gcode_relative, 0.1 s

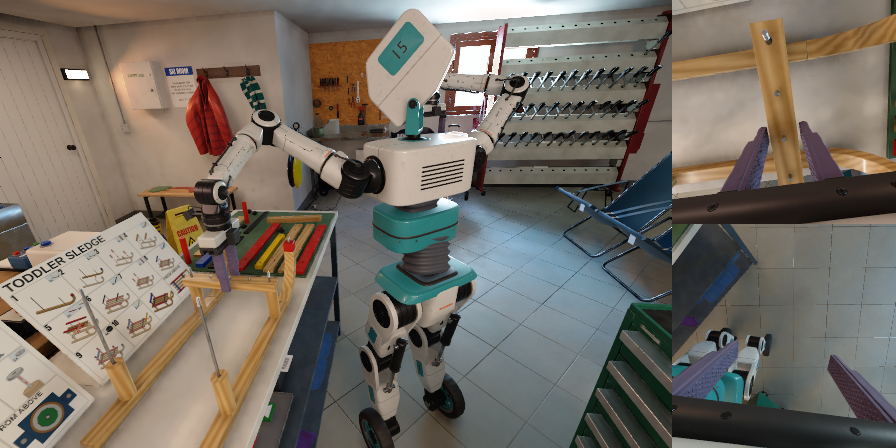R 320 -300 366, 0 0 -100, 0 -100 0, 128. L 67 627 130, 0 0 -100, 80 -60 0, 44. Base. Camera -707 680 602, 82 -41 -40, -46 -89 -4

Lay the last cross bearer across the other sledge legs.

T2 G91 G1 X0.1 Y0.2 Z7.8 A0.0 B0.0 C0.0 S50.2
